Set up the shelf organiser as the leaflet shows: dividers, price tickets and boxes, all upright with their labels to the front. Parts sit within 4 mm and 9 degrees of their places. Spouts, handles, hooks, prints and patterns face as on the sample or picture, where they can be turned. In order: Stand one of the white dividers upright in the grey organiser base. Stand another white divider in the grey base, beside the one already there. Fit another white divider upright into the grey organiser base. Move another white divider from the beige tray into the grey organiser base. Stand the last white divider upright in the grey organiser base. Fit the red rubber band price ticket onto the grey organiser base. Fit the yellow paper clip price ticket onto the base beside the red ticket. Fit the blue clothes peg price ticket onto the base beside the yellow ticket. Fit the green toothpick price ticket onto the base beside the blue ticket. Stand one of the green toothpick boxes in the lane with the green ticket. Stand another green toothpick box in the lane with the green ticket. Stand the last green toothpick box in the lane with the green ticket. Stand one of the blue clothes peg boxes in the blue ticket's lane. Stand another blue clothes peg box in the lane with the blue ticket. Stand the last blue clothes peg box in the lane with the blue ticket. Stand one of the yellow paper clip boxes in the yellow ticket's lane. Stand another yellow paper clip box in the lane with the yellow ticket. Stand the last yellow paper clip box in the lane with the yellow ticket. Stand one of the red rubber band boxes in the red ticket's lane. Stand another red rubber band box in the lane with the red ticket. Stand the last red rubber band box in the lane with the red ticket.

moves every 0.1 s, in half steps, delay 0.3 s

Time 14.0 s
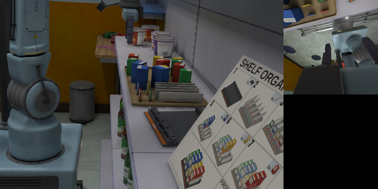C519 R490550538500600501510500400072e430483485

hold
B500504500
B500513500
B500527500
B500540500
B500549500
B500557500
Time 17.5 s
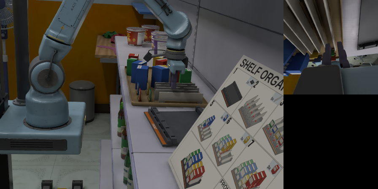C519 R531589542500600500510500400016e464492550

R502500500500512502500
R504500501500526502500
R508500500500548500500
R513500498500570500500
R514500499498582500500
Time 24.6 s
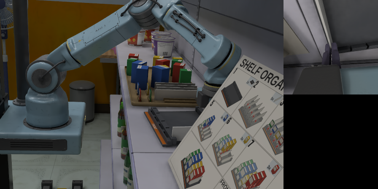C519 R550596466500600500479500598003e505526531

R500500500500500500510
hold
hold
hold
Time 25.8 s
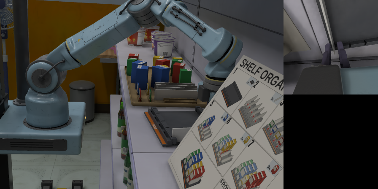C519 R550590466500600500480500598016e503524530

R487498626500506500500
R487500632
R486500630500504500500
R486500628500506500500
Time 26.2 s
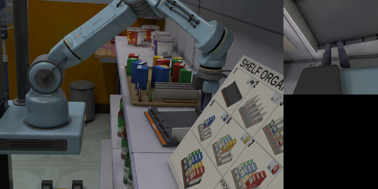C519 R548588486500600500482500598016e499518544

R488500630
R489500626500504502500
R489502624500506500500
R487508622
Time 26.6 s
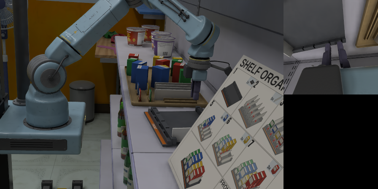C519 R545589514501600500486501599016e490512565

R489508600500504500500
R493506568
R497504538
hold
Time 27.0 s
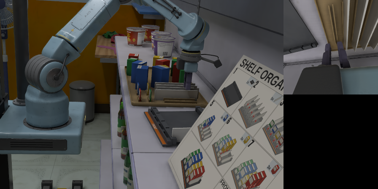C519 R543590540501600499488501599016e480511582

hold
hold
hold
R500512500
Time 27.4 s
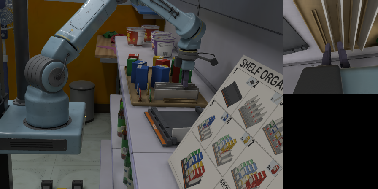C519 R542590548501600499490501599016e476512588

R500526500
R502532502
R501528506502500500500
R499516504
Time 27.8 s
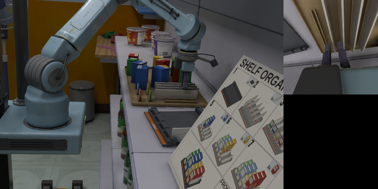C519 R542592547501600499490501599016e477512588

hold
hold
R500500500500500500484
hold
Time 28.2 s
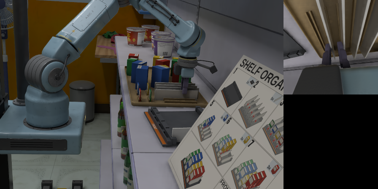C519 R542597548501600500490500599016e479514589

hold
hold
hold
hold
R500486500
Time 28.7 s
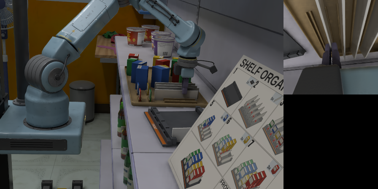C519 R542597548501600500490500599003e479514589

R500470498
R501458482
R503454462500498500500
R505468432
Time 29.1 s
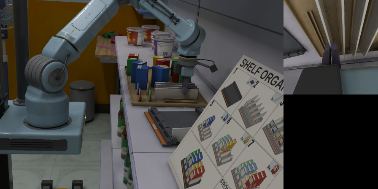C519 R542595548500600500490500599003e478514589

R507486408500496500500
R511498390500494500500
R509500386
R508500381500496500500
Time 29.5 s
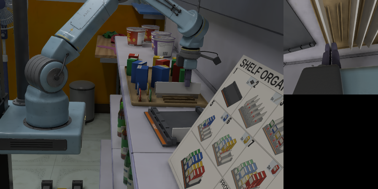C519 R543587537501600500488500599003e478510583

R508502381500494500500
R510500382498494500500
R509500386498496500500
R509508390500496500500
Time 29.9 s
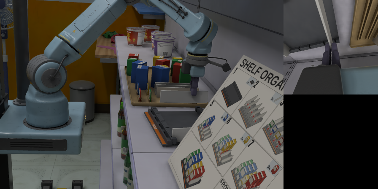C519 R545587512500600500484500599003e487511568

R506514401500496500500
R505514428
R504512456
R502506480
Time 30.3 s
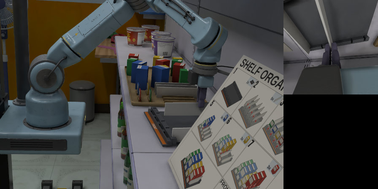C519 R547588488500600500481500598003e496514550

hold
hold
hold
R500506500500498500500
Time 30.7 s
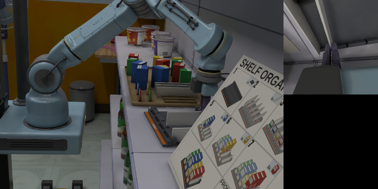C519 R547590479500600499480501598003e499518542

R500512500
R500518500
R500522500
R502522500
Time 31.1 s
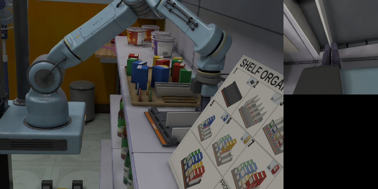C519 R547591479500600499479501598003e500518542

R500518500
R500510500
R500504500
hold
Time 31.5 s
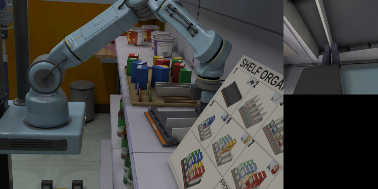C519 R548595479500600499479501598003e501520542

hold
R500502500500500500510
hold
hold
hold
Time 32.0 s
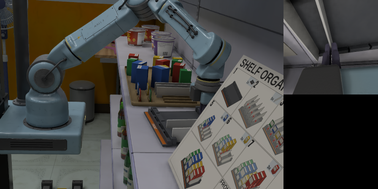C519 R548596479500600499479501598003e501520542

R500496498
R501488494
R501472494
R500456500
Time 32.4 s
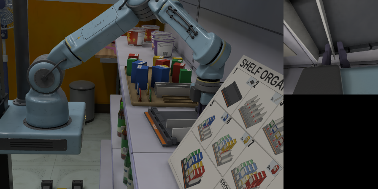C519 R548596479500600499479501598016e501520542

R500458520
R497474546500502500500
R498490577500504500500
R495496601500504500500e475484579
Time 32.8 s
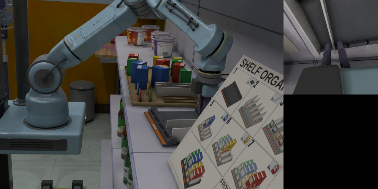C519 R548589479500600499479501598016e500518542

R494500617500504500500
R495500623500504500500
R495500621500506500500
R495500621
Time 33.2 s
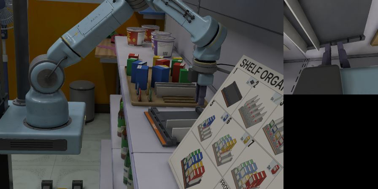C519 R547587497501600500482501598016e495514553

R495500623502504502500
R494500621500506500500
R494508617500506500500
R495518611
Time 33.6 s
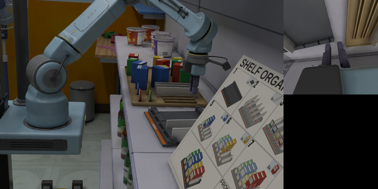C519 R546587524501600499485501599016e486511571

R497520593502504500500
R498510563
R498502532
R500500512500500500500
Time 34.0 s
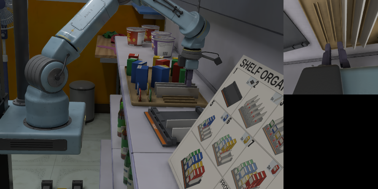C519 R545589549500600500489500599016e478512586

hold
hold
hold
R500512500
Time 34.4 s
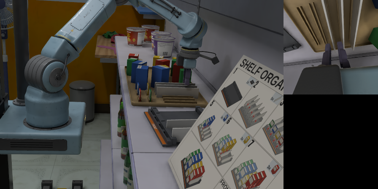C519 R544590555501600500490500599016e476514591

R500526500
R500532502
R499530504
R500518502
hold
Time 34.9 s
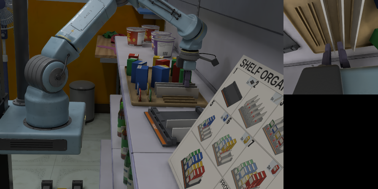C519 R544593555501600500490500599016e477515592

hold
R500498500500500500484
hold
R500500500
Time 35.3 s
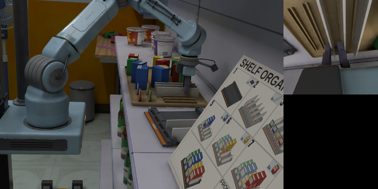C519 R544597556501600500490500599016e478516593

hold
hold
hold
R500484498
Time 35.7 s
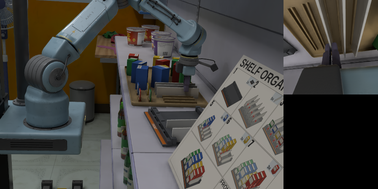C519 R544597556501600500490500599003e478516593

R501466494
R501454476
R499456451500498500500
R501470417500496500500
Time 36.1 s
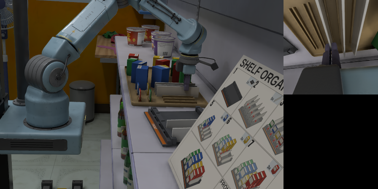C519 R544594556500600500490500599003e477516592

R502488391500494500500
R503500376500494500500
R501500374500494500500
R500500370500494500500
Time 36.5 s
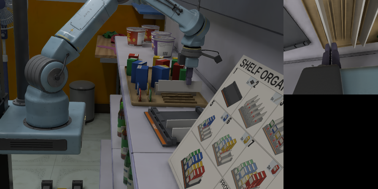C519 R545587542501600500488500599003e478511585

R502502372500494500500
R501506376498494500500
R501510388498496500500
R501514417500496500500
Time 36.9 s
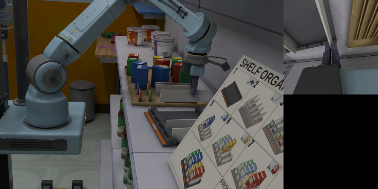C519 R545587514500600500483500599003e486510569

R500514445
R501508476
hold
hold
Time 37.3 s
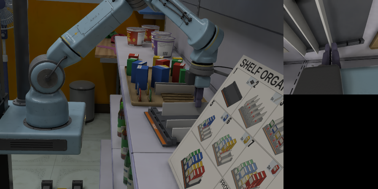C519 R545589493500600500480500598003e494513553

hold
hold
R500506500
R500512500
R500518500
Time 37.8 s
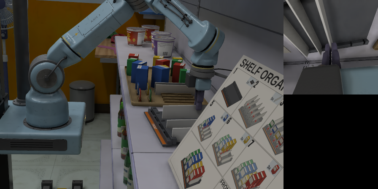C519 R545590491500600500480500598003e495514551

R500522500
R500522500
R500520500
hold
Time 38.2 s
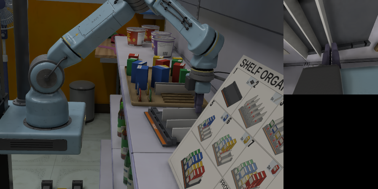C519 R545593491500600500480500598003e496515551

R500504500
R500502500
hold
R500502500500500500510
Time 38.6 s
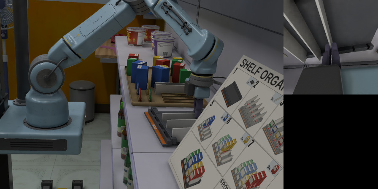C519 R545596491500600500480500598003e498517551

hold
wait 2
R500498500
R501492496
R501482494
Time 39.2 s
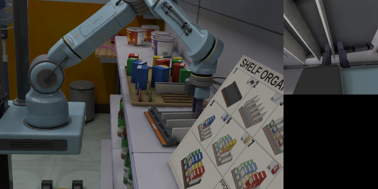C519 R545596491500600500480501598016e498517551

R501470496
R501462504
R499472524
R499488549500502500500
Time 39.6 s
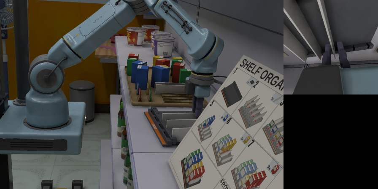C519 R545594491500600500480500598016e497516551

R499496581500504502500
R499498604500504502500
R497500615500504500500e468494582
R497500615500506500500e464496581
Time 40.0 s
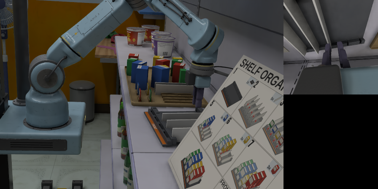C519 R545589496501600500480500598016e494513554

R498500618500506500500
R498500618500504500500
R498500620500504500500
R498502618500504500500
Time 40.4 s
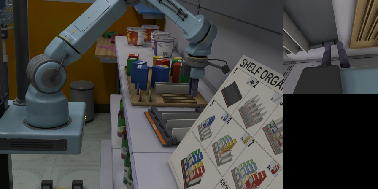C519 R545589520500600500484500599016e487511571

R497506611500504500500
R498510599500504500500
R498508573502504500500
R499504547
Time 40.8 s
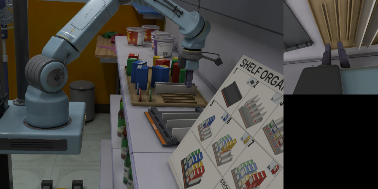C519 R544589545500600499487501599016e478512586

R500500520
hold
hold
hold
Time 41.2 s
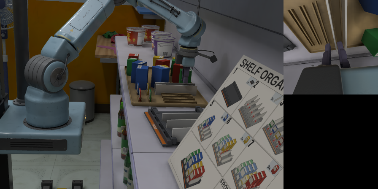C519 R544590562500600500490500599016e473514594

R498514500
R498528500
R500532502498500500500
R499528504
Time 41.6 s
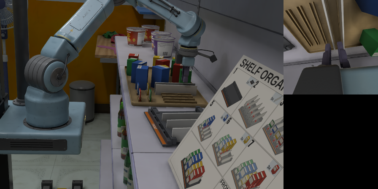C519 R544590562500600500490500599016e473514594

R499518504
hold
hold
R500500500500500500484
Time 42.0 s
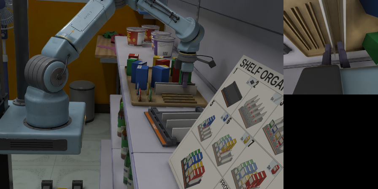C519 R544596563500600499490501599016e475517596

hold
hold
hold
hold
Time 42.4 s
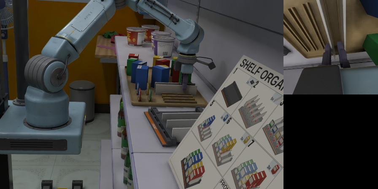C519 R544597563500600499490501599015e475517597

hold
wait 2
R500484498
R499468496
R499456482
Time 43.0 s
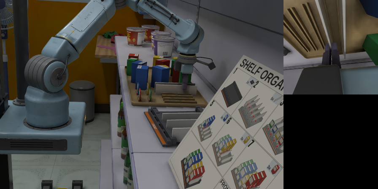C519 R544597563500600500490500599003e475517597

R499454461500498500500
R498468433
R497488406500496500500
R498500392500494500500
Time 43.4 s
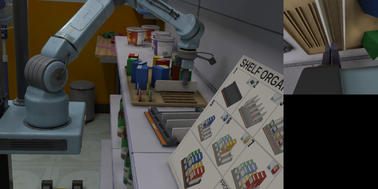C519 R544591562500600499490501599003e473514595

R497500385500494500500
R496498383500494500500
R496502383500494500500
R496508389500494500500
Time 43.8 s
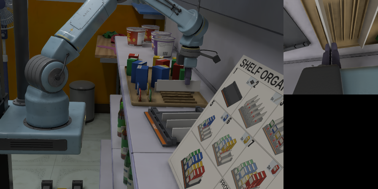C519 R543587543501600500487501599003e477510584

R498512402500494500500
R500514427
R498512455500498500500
R498506479
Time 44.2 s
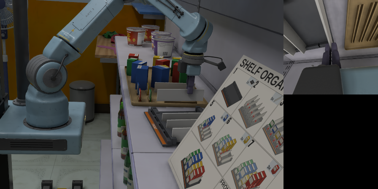C519 R542588518501600500482500598003e485509569

hold
hold
hold
R502506500
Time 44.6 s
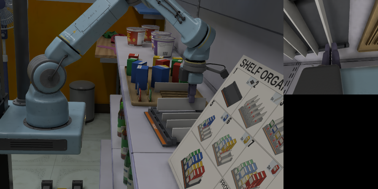C519 R542590506501600500480500598003e489511562

R502512500
R500518500
R500520500
R500522500
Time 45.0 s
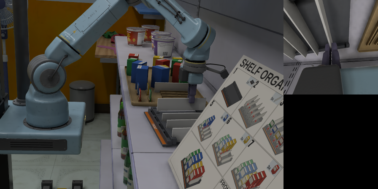C519 R542591506501600500480500598003e490511562

R500520500
hold
hold
R500500500
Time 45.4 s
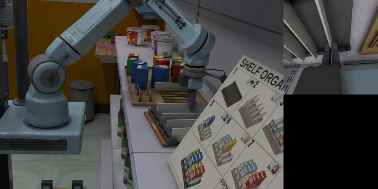C519 R542595506500600500480500598003e491513562

hold
R500500500500498500510
hold
R500500500500500500500
hold
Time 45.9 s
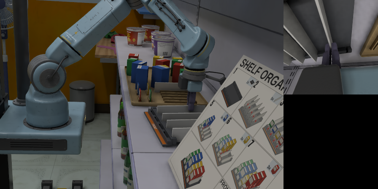C519 R542596506500600500480500598003e492513562

hold
R500492498
R501482496
R500464498
R500454508
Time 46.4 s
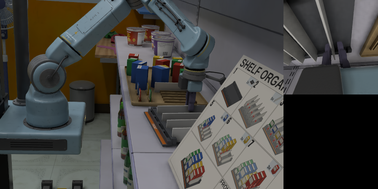C519 R542596506500600500480500598016e492513562

R502464533500502500500
R501484561
R501496592500504500500
R501498612500506500500
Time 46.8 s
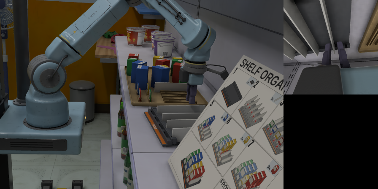C519 R542589507501600500480500598016e489510562

R502500620500506500500
R501502622500506500500
R501500624500506500500
R501502622500506500500e466518571
